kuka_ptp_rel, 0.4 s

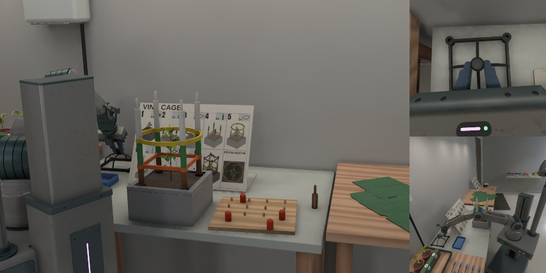R joints 49 64 -9 58 7 24 4, 533 -645 813, 29 -49 -83, -86 -51 0, 22. Torso joints 461. Base. Camera -1140 581 1367, 67 -70 -24, -73 -69 -3

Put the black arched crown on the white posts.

PTP_REL {A1 -0.12, A2 -1.37, A3 -0.13, A4 0.33, A5 -0.07, A6 1.03, A7 0.01}
GRIP(0.5)
